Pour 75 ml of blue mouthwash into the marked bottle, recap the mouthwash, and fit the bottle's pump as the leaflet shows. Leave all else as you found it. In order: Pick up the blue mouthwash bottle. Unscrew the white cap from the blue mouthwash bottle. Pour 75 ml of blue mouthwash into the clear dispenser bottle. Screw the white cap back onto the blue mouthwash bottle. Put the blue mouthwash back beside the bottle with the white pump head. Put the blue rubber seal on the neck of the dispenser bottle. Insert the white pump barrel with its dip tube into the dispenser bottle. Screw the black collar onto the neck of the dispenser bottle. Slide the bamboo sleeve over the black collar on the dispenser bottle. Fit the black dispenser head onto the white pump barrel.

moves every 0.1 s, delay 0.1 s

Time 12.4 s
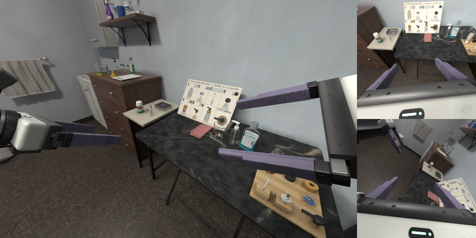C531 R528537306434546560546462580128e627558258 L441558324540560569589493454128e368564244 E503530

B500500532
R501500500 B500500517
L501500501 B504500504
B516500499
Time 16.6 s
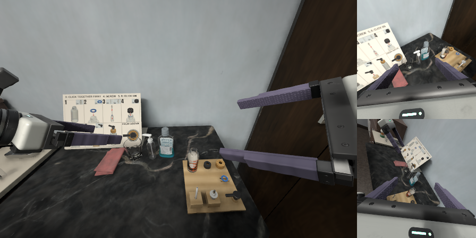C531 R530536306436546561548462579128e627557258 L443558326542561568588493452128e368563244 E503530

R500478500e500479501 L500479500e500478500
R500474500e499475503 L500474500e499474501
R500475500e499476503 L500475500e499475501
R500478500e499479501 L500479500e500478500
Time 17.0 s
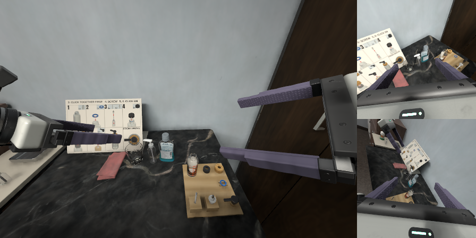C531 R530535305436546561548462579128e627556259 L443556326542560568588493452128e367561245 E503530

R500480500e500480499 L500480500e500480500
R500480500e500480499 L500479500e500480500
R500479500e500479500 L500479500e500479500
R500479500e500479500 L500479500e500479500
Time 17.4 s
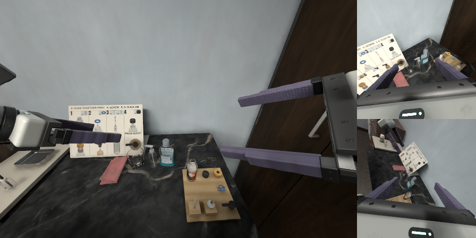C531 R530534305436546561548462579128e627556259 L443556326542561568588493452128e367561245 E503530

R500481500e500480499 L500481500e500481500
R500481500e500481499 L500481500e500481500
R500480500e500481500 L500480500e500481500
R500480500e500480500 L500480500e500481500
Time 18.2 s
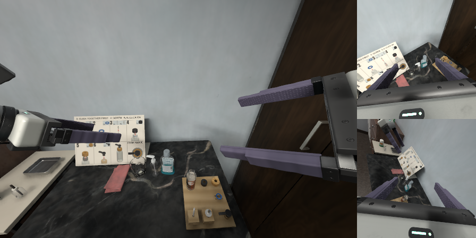C531 R530534305436546561548462579128e627555259 L443556326542561568588493452128e367561244 E503530

R500483500e501482498 L500483500e501483500
R500488500e502486495 L500488500e502489499
hold
R500499500
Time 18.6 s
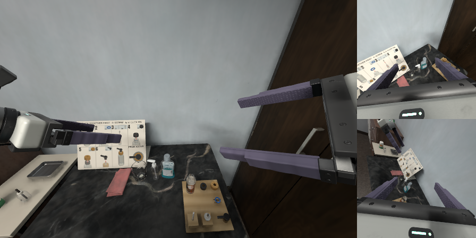C531 R530536305436546561548462579128e627556258 L443557326542561568588493452128e368562244 E503530

hold
hold
L500499500
hold
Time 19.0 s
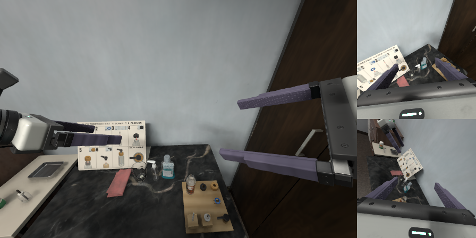C531 R530537305436546561548462579128e628558258 L443558326542560568588493452128e368564244 E503530

E496512
E487536
E478560
E475568
E480553
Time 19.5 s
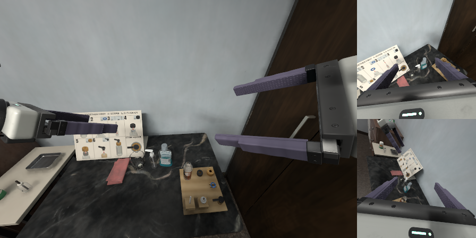C535 R528535307434546559546462580128e627556262 L440557325540560569589493455128e367562241 E500537

hold
hold
hold
hold
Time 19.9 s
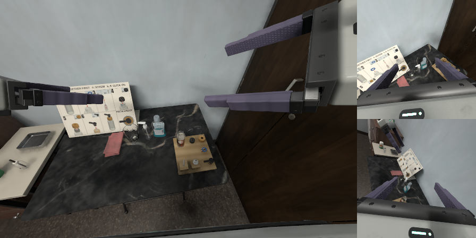C548 R521531311429546554539462584128e623552274 L433552321534560572592493462128e367558232 E496548

hold
hold
R501511508499498501472 L507508506497503503460
R503524516497496501500 L513517513494506506460
R505534523496495501500 L517524519492508508460
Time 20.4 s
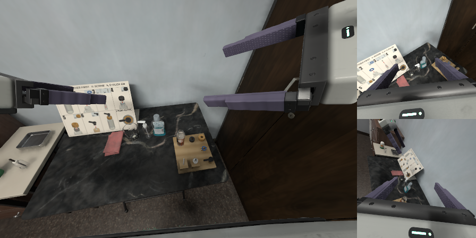C548 R521534313428546551537464585128e624553273 L435555323534564569592495460128e367555233 E496548

R504540526495494502500 L521529521491510510500
R504542528495493502500 L522531522490511511460
R506543528495493502500 L522531522490511511460
R506543527495494502500 L522531522490510511460
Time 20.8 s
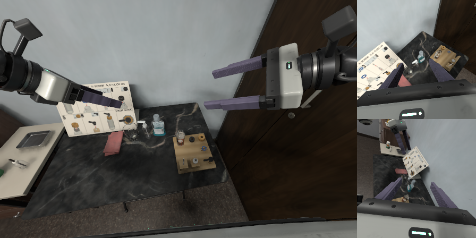C548 R523551324422548540529471591100e625565265 L443567332533578554585501447077e374559254 E496548

R505543527495494502500 L521530522490510511500
R505543528496493501500 L521530522490510511500
R505543528496493501500 L520530522490511511500
R505543527495493501500 L520529522490511510500
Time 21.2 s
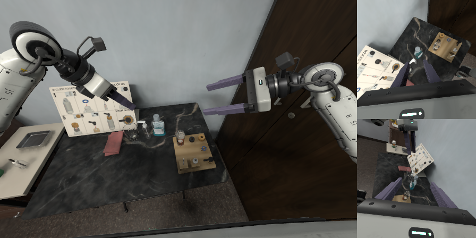C548 R525571337417548528520479596100e620575264 L453581342526590535574505433048e387560273 E496548

R505542527495494502500 L520529522490510510500
R505542528495494502500 L520529522490510511500
R506542529495494501500 L520528522491510511500
R506542528495494501500 L519528522491510510500
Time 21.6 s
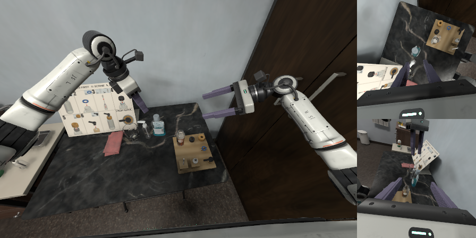C548 R528589349413546515510487599100e611581270 L461594352515598516561504421048e404557287 E496548

R506541527496494501500 L519528522491510510500
R505536523496495501500 L517524520493509509500
R505528519497496500500 L513518515495507507500
R503516511 L506510509497504503500
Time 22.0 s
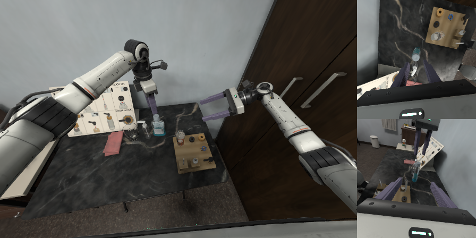C548 R529606359411545503500494600100e599581281 L469605360502600501549500413048e426552296 E496548

hold
R501501500500501500500
R501500500 L501499500501499500500
L501500500
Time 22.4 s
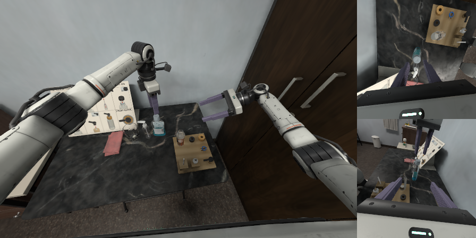C548 R530608361411545502499495600100e596580285 L470606362500600500547500412048e432550298 E496548

hold
L500502500
L500510500
L500519499
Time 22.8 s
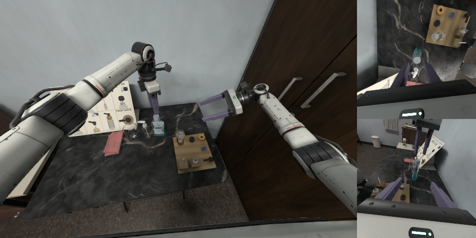C548 R530608361411545502500495600100e596580285 L470607362500600500547500412048e432550298 E496548

L500525499
L501526499
L501524500
L500520500
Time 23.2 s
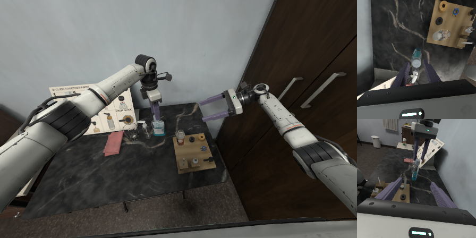C548 R530608361411545502500495600100e596580285 L470619361500600500547500412048e433556297 E496548

L500515500
L500510500
hold
L500501500
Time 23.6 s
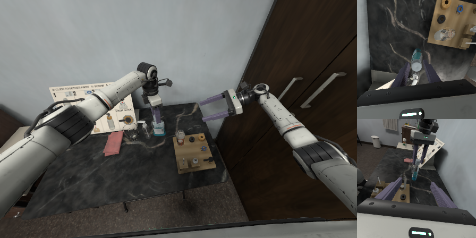C548 R530608361411545502500495600100e596580285 L470623361500600500547500412048e433558296 E496548

L500500500500500500476
hold
hold
hold
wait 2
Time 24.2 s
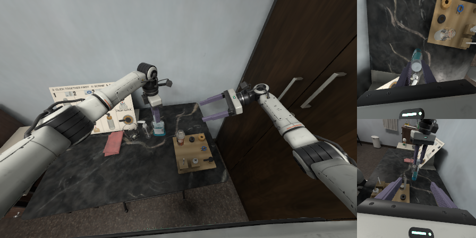C548 R530608361411545502500495600100e596580285 L470624361500600500547500412033e433558296 E496548

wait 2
R501501501 L501493500500501500500
R502502501500500499500 L501487500501502499500
R502501501 L503483501502504499500
L505484501502507499500
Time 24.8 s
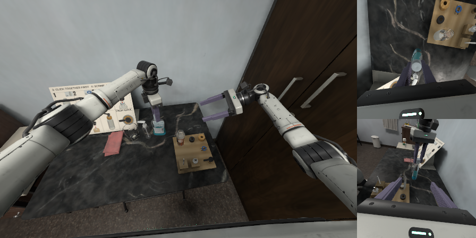C548 R531609361411545502500495600100e596579285 L471621361500600500546500411032e432557296 E496548

L509486501502512498500
L512490500503515497500
L513492500504516496500e495504498
L513493500505517496500
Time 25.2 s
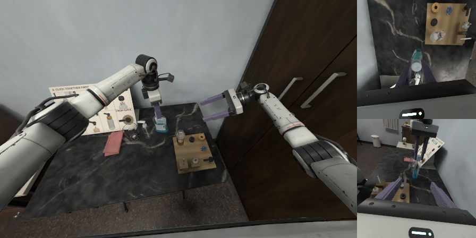C548 R531609361411546502500495600100e596579285 L474615362504600504531503405032e430555297 E496548

L513493501505517496500
L513492501504517497500
L514492500504517497500
L515492500505517496500
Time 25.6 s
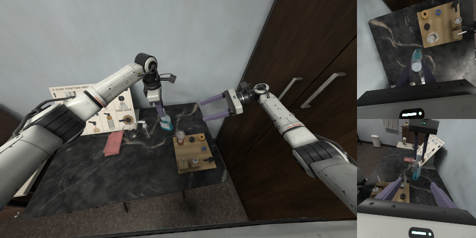C548 R531609362411546502500495600100e596579285 L481612362512599509502509400032e428556296 E496548

L513493500505517496500
L513492500504517496500
L514492500504517496500
L515492500505517496500
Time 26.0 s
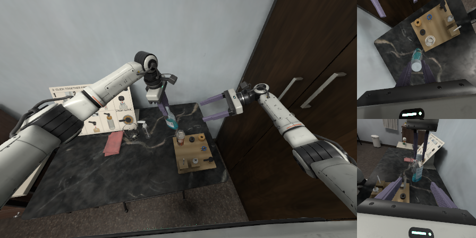C548 R531609361411546502500495600100e596579285 L486609362519597512480516403032e427556296 E496548

L514492499505517497500
L513492500504517497500
L514492500504517496500
L514493499505517496500
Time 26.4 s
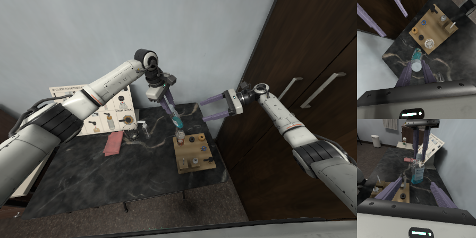C548 R531609361411546502500495600100e596579285 L492605362527595512457524413032e428556296 E496548

L514492499505517496500
L513492499505517497500
L513492499504517497500
L513492499504517496500
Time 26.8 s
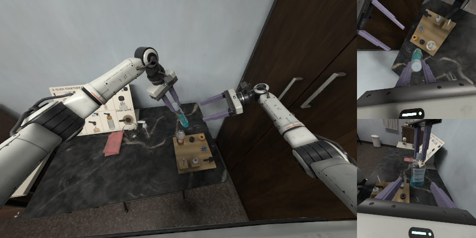C548 R531609362411546502500495600100e596579285 L499602361536593511435533431032e430555297 E496548

L513492499505517496500
L513492499505516497500
L512493499504514497500
L509495499503511497500
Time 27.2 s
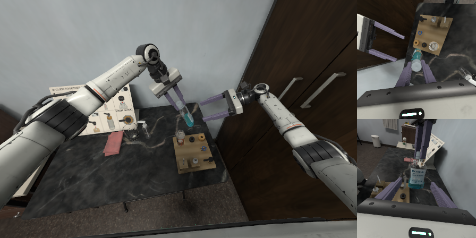C548 R531609361411546502500495600100e596579285 L504599361542590507423540449032e432554297 E496548

L505497499502506498500
hold
L500499500500500500500
hold
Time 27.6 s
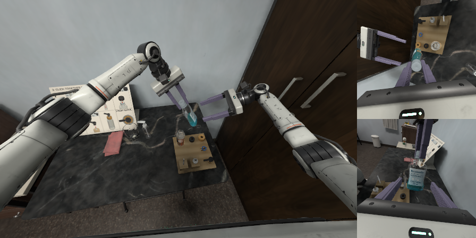C548 R531609361411546502500495600100e596579285 L507598361545589505420543459032e433553297 E496548

hold
R489505500500501500496
R477511500501502501500
R469515501
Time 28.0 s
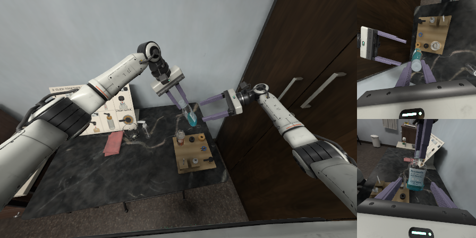C548 R529610362411545503500495600100e596580285 L506598361545589505420543459032e433553297 E496548

R467516502501501500500
R469515501
R475513501501501500500
R482510501 L500500500
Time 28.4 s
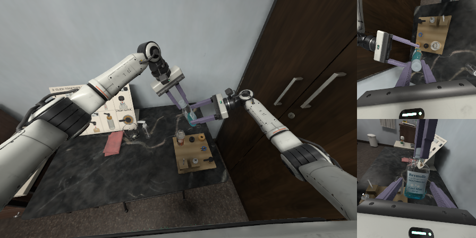C548 R515616362411545505502493600096e589584285 L506598361545589505420543459032e433553297 E496548

R488506501
R494503501
hold
hold
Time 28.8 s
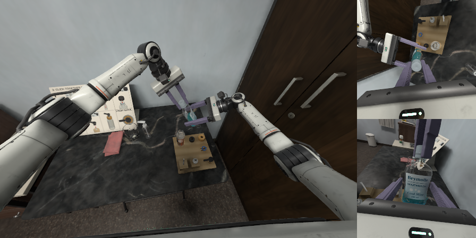C548 R510619362411545505502493600096e586585285 L506598361545589505420543459032e433553297 E496548

R500499500500500500468
hold
hold
hold
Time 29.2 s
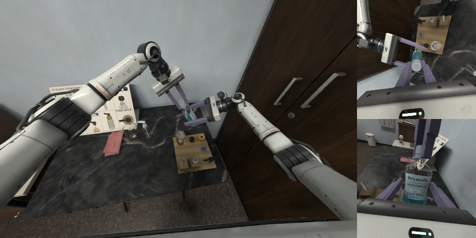C548 R510619362411545505502493600086e586585285 L506598361545589505420543459032e433553297 E496548

hold
hold
hold
hold
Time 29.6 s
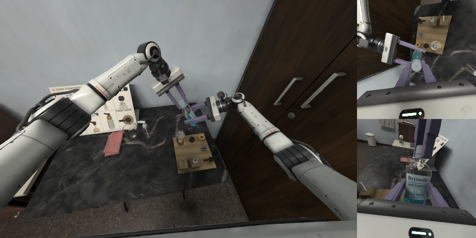C548 R510619362411545505502493600070e586585285 L506598361545589505420543459032e433553297 E496548

L500500500495492499500
L500500500491483499500
L499499500487474499500
L499499500483467498500e502504499
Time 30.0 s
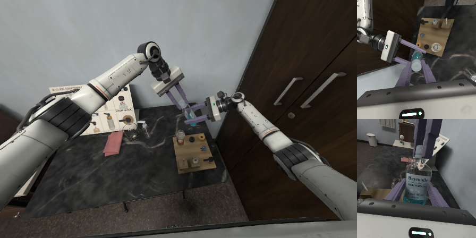C548 R510619362411545504501494600070e586585286 L506598361545589505425541447032e434553298 E496548

L500500500480461497500
R501501500 L500500499478457497500
L500499499477456497500
L500499500477456497500
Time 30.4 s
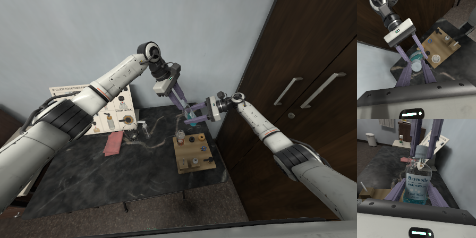C548 R510619362411545505502493600070e586585285 L506598361545589505469521407032e434554297 E496548

L500500500477455497500
L500499500477455497500
L500499499477455498500
L500499499477455498500e504504499
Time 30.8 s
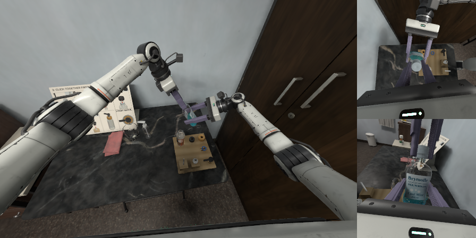C548 R510620362411545505502493600070e586585285 L506598361545589505535488407032e434555297 E496548

Re497502499 L500499500477456497500
L499500500477456497500
L499499500477455497500
R500500500500500500500 L500499499477455497500
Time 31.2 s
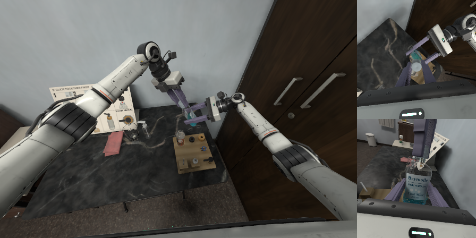C548 R510620362411545505502493600070e585586285 L506598361545589505582461458032e436557297 E496548

L500499499477456498500
L500499500477456498500
L500499500477455497500
L500499499477455497500e504506499
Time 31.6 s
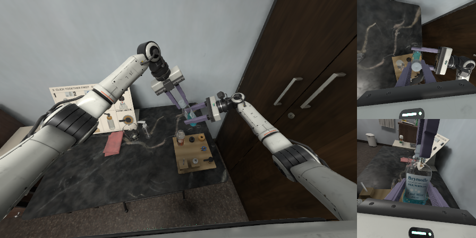C548 R510620362411545505502493600070e585586285 L506598361545589505584456531032e437557297 E496548

L500499499477455497500
L500499500477456497500
L500499500477456497500
L500500500479458498510
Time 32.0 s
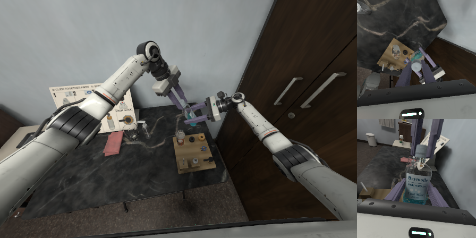C548 R510619362411545505502493600070e585586285 L506597361545589505540475588032e438559296 E496548

L500500499487474499500
L500499499495491499500
hold
L499500500501503500500
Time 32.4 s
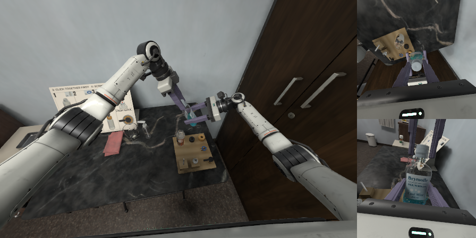C548 R510620362411545505502493600070e585586285 L506597361545589505501494600042e439560296 E496548

L499501500510519502500
L500501500519536502500
L500500500522544502500
L500500501523546503500
